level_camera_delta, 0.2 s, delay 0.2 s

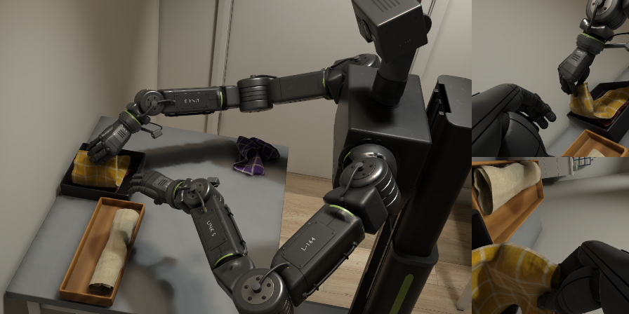R -255 997 1169, -67 74 -1, -13 -14 -98, 0, tips 11 33 105, 18 43 106, 2 45 107, -11 39 102, -23 40 92. L -106 957 1016, -34 86 37, 77 48 -41, 43, tips 13 -12 104, 18 -67 105, 3 -67 105, -11 -68 102, -23 -69 92. Base. Camera 1111, 7 63 77, 99 -11 0

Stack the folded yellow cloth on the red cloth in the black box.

R506506536482500503501t504525489i498486494m502490495r500501500l500500500 L500500500500500500499t500500500i500500500m500500500r500501500
